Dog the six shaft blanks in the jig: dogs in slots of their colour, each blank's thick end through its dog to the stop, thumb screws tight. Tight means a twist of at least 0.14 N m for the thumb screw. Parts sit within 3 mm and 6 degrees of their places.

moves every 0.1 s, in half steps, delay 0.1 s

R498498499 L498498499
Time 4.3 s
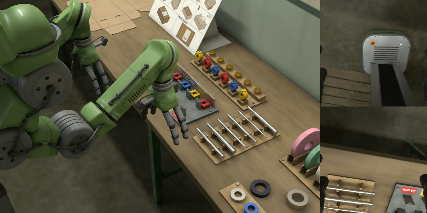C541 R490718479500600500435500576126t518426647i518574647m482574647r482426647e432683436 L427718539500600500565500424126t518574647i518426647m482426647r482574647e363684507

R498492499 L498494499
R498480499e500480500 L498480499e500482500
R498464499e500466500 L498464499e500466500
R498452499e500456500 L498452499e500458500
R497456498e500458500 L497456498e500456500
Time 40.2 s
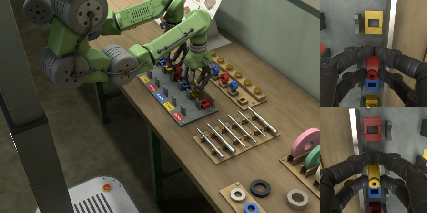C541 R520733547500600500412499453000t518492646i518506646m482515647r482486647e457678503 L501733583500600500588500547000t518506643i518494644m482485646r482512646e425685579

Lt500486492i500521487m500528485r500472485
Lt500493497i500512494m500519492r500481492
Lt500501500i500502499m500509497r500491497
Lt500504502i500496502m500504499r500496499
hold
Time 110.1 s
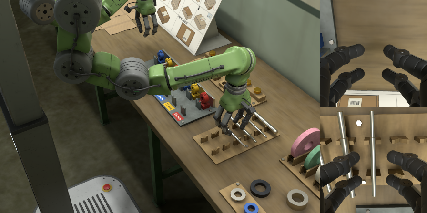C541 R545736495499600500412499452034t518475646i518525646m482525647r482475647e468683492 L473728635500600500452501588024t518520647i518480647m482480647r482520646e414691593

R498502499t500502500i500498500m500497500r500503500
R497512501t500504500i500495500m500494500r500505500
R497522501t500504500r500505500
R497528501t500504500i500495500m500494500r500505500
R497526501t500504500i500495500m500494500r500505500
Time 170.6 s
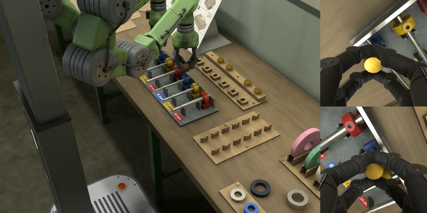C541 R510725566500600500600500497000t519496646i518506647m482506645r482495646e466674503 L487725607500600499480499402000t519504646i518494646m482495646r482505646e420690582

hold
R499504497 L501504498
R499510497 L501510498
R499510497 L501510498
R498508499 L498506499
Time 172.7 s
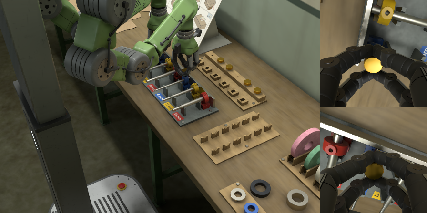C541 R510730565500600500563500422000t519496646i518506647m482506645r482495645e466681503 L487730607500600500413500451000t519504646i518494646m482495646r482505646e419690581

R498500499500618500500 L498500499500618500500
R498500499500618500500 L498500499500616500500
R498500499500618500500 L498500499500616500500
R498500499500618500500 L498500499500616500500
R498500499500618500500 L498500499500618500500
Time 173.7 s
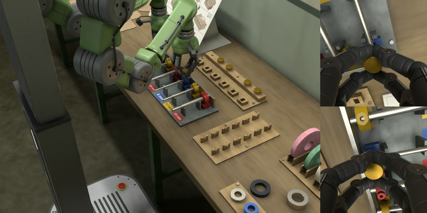C541 R510730565500600500400500490000t519496646i518506647m482506645r482495645e467690505 L488730607500600499504501600000t519504646i518494646m482495646r482505646e417681581

R498500499500618500500 L498500499501618498500
R498500499500618500500 L498500499501616498500e494474499
R498500499500618500500 L498500499500616500500e498484499
R498500499500618500500 L498500499500616500500
R500500500500618500500 L498500499500616500500e500502500
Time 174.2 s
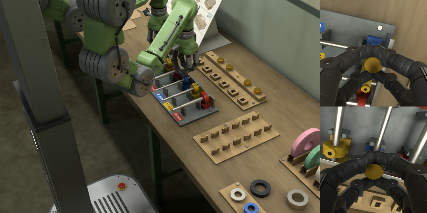C541 R510730565500600500444500583000t519496646i518506647m482506645r482495645e468695507 L488730607499600500589501545000t519504646i518494646m482495646r482505646e416677580

R500500500500616500500e502502501 L500500500498616499500e500506500
R498500499498618499500 L500500500498618499500
R498500499498618499500e500496500 L498500499500618500500e498502499
R498500499500618500500 L498500499501616498500
R498500499501618498500e500500500 L498500499500616500500e498504499
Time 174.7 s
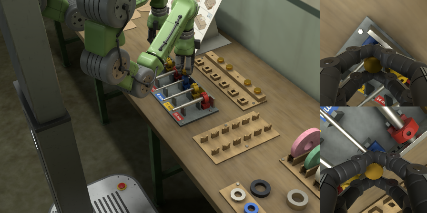C541 R510730565500600499546501589000t519496646i518506647m482506645r482495645e469695507 L488730607499600500583500444000t519504646i518494646m482495646r482505646e416677580

R498500499501618498500 L498500499500616500500
R498500499500618500500 L498500499498616499500e500502500
R499500497500618500500e496484495 L498500499498618499500e500506500
R498500499500610500500 L500500500500610500500
R498500499501572498500 L498500499500570500500
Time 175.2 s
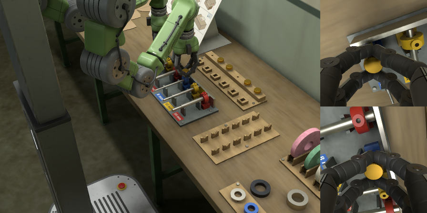C541 R510730565499600499600501503000t519496646i518506647m482506645r482495645e468694506 L488730607500600500492500400000t519504646i518494646m482495646r482505646e416677581

L498500499500526500500
hold
R498500499500500500500
hold
Rt499518490i500473484r500523487 Lm500525485r500475485
Rt499512493i500480489m500483491r500516491 Lt500489494i500519490m500518490r500482490
Rt500501498i500495496m500496498r500503498 Lt500500499i500505497m500504497r500496497
Rt500493500i500505500m500505501r500494501 Lt500507501i500496500m500494500r500506500
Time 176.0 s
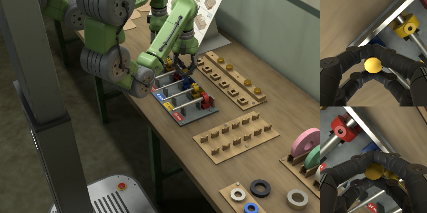C541 R510730565500600500598500481000t519495646i518506647m482506645r482495646e468695506 L488730607499600500472500404000t519505646i518494646m482495646r482506646e416675580

Rt500493500i500506500m500506501r500493501 Lt500507500i500494500m500493500r500506500
Lm500494501r500505501
Ri500505501
Ri500502500
R498498499500492500500e500502500 L498498499500494500500e498492499
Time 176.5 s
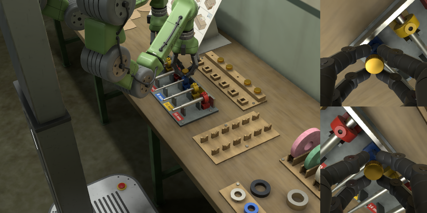C541 R510731565500600500598500481008t519488646i518512647m482512647r482488647e468695506 L488731607499600500472500404008t519512646i518488646m482488647r482511647e416676580

R498498499500452500500 L498498499500454500500e500510500
R498500499500408500500 L498500499500408500500
R499500497500386500500 L499500497500386500500
R499498497500382500500e499494497 L498498499502380501500e502512501
R498498499500380500500 L498498499502380501500
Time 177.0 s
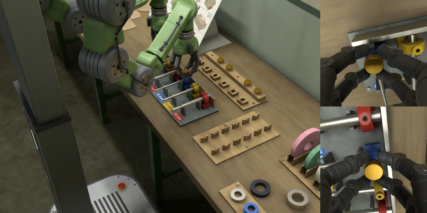C541 R510730565500600500584500554008t519488646i518512647m482512647r482488647e468693506 L488730607499600500546500411008t519512646i518488646m482488647r482512647e417679581

R498500499500380500500 L498498499500380500500
R498498499500380500500 L499498497501380498500
R498498499500380500500 L498498499502380501500
R498498499500380500500 L498498499500380500500
R498500499500382500500 L498498499500382500500
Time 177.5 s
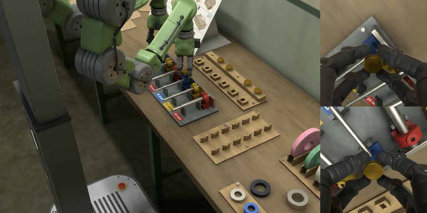C541 R510730565500600500490500599008t519488646i518512647m482512647r482488647e467689505 L488730607500600500600500500008t519512646i518488646m482488647r482512647e417684581

R499500497500382500500 L498500499500382500500
R500498500500382500500 L499500497500382500500
R498498499500382500500 L498498499500380500500
R498498499500380500500 L498498499499380502500
R498500499500380500500 L498498499499382502500
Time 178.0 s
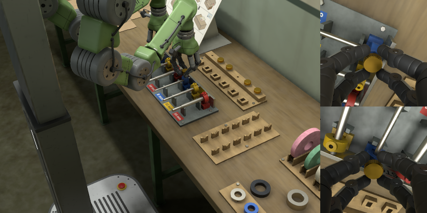C541 R510730565500600500407500538008t519488646i518512647m482512647r482488647e467685504 L487730607500600500547500588008t519512646i518488646m482488647r482512647e418689581

R498500499500380500500e498492499 L499498497502380501500e504504500
R499498497500382500500e500502500 L499500497502382501500e500496500
R498498499500380500500 L498500499500380500500
R498500499500380500500 L498498499500380500500
R498498499500380500500 L500498500500380500500
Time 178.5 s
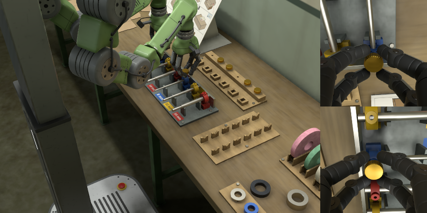C541 R510730565500600500424500435008t519488646i518512647m482512647r482488647e466683504 L487730607500600500443500582008t519512646i518488646m482488647r482512647e419691582

R499498497500382500500 L500498500500382500500
R498498499500382500500 L498498499500382500500
R498500499500382500500 L498498499500382500500
R498498499502380501500 L498500499500380500500
R498498499502380501500 L498500499500380500500
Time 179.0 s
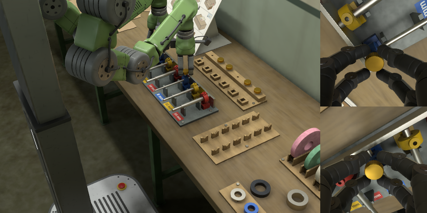C541 R510730565500600500522500402008t519488646i518512647m482512647r482488647e466678503 L488730608500600500401500488008t519512646i518488646m482488647r482512647e421695582

R498498499500380500500 L497498498500382500500
R499500497500380500500e500490500 L498498499500382500500
R498498499500382500500 L498498499500382500500
R498498499500388500500 L498498499500386500500
R498498499500394500500 L498498499500394500500
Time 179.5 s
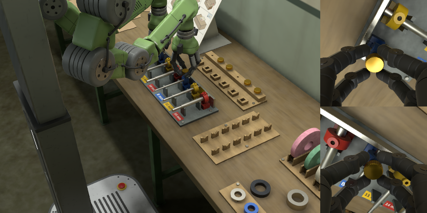C541 R510730565500600499596500472008t519488646i518512647m482512647r482488647e466674503 L488730607500600499462499407008t519512646i518488646m482488647r482512647e421695582

R499500497502426501500 L499498497500426500500
R498500499502468501500 L499498497500466500500
R498500499500492500500
R498498499
hold
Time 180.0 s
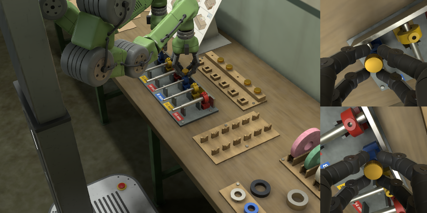C541 R510730565500600500600500506008t519488646i518512647m482512647r482488647e466673503 L488730607500600499496499400008t519512646i518488646m482488647r482512647e421695582

Rt500501500i500499500m500499500r500501500 Li500501500m500501500r500499500
Rt500504500i500495500m500495500r500505500 Lt500496500i500505500m500505500r500495500
R498496496 L496500500
Rt500504500i500495500m500495500r500505500 Lt500496501i500505500m500505500r500495500
Rt500504500i500495500m500495500r500505500 Lt500496501i500505500m500505500r500495500
Rt500501500i500498499m500498499r500502499 Lt500499500i500502499m500503499r500497499
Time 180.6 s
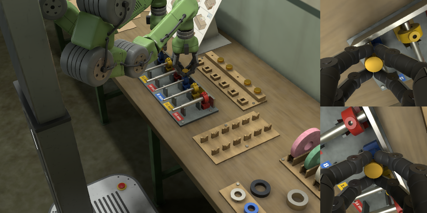C541 R510730565500600500600500505000t519492647i518508647m482507647r482492647e465673502 L487730607500600499495499400000t519508647i518492647m482493647r482508647e420695582

R500500500500502500500t500509496i500486493m500486493r500514493 L498500499502502501500t500488494i500518492m500518491r500481491
R498500499500536500500t500518490i500473484m500473484r500527484 L498500499500536500500t499479488i500530482m500531481r500469481
R498498499500582500500t500518490i500473484r500527484 L498498499500582500500t499474484i500536475m500537474r500463474
R498498499500610500500t499519490i500472483m500472483r500529483 L498498499500610500500i500535476m500535476r500464475
R498498499501618498500t499521488i500470480m500469480r500531480 L498498499501618498500
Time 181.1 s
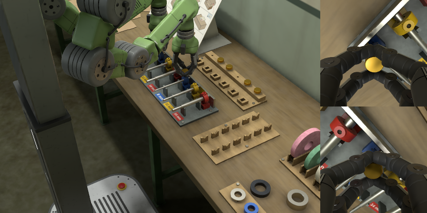C541 R510730565499600500591501458000t519495646i518505646m482505646r482495646e466675503 L487730607499600500449499414000t519505646i518495646m482496646r482505647e420693582

R498498499499620497500t499523486i500467477m500466477r500534477 L498498499499618497500
R498498499498620499500 L498498499500620500500
R498498499500620500500 L498498499500620500500
R498498499500620500500 L498498499500620500500
R498498499500620500500 L498498499500620500500
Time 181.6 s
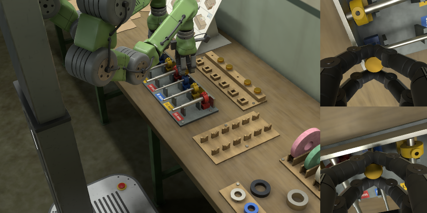C541 R510730565500600500505500400000t519495646i518505646m482505646r482495646e466680503 L487730607500600500400500506000t519505646i518495646m482496646r482505646e418689581

R498498499500620500500 L498498499500620500500
R498498499499618497500 L498498499500620500500
R498498499498618499500 L498498499500618500500
R498498499500620500500t500523486 L498498499500618500500
R498498499500620500500i500467477 L498498499498620499500
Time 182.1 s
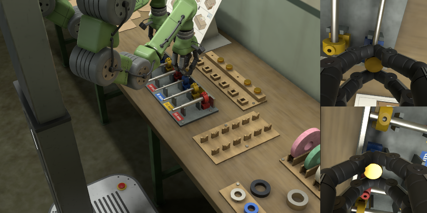C541 R510730565500600500414500449000t519495646i518504646m482505646r482495646e467686504 L487730607499600500458500591000t519505646i518495646m482496646r482505646e417684581

R499498497500620500500 L497498498498620499500
R498498499500618500500 L497500498501618498500
R498498499498620499500 L498498499501620498500
R498498499498620499500 L498498499500620500500
R498498499500620500500 L498498499500620500500
